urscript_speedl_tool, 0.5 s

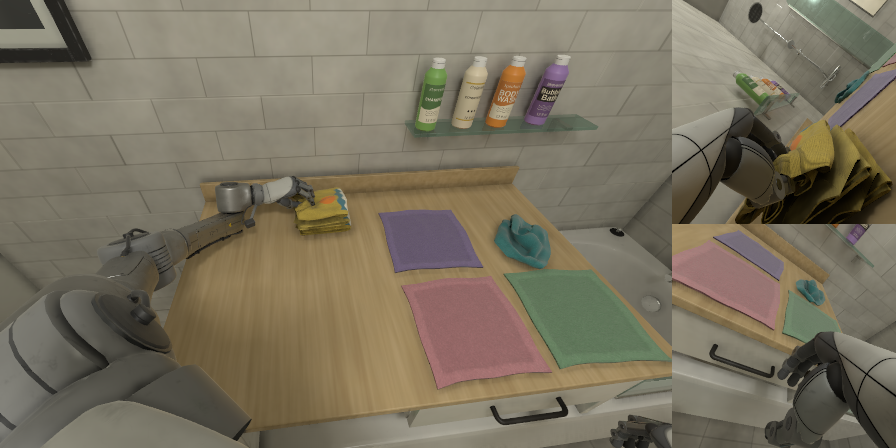R 481 598 94, 0 100 0, 18 0 98, 54, tips 13 16 134, 25 86 135, 6 86 135, -11 87 131. L -81 582 748, 60 71 37, -73 67 -12, 5, tips 17 -40 134, 25 -61 136, 6 -61 136, -12 -55 132. Base. Head 35 42. Camera 1503, 1 67 74, 100 -1 0

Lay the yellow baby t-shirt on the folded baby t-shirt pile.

speedl(in_tool([0.000, 0.000, 0.000, 0.00, 0.00, 0.00]), a=5) # right
rq_move(122) # right
set_thumb([0.000, 0.000, 0.000]) # right
set_index([0.000, 0.000, 0.000]) # right
set_middle([0.000, 0.000, 0.000]) # right
set_ring([0.000, 0.000, 0.000]) # right
speedl(in_tool([-0.001, -0.006, 0.002, 0.00, 0.00, 0.00]), a=5) # left
rq_move(234) # left
set_thumb([-0.004, 0.041, 0.014]) # left
set_index([0.005, -0.030, 0.008]) # left
set_middle([-0.001, -0.019, 0.004]) # left
set_ring([0.000, -0.024, 0.001]) # left
set_base([0.000, 0.000, 0.000])
set_head([0.00, 0.00])
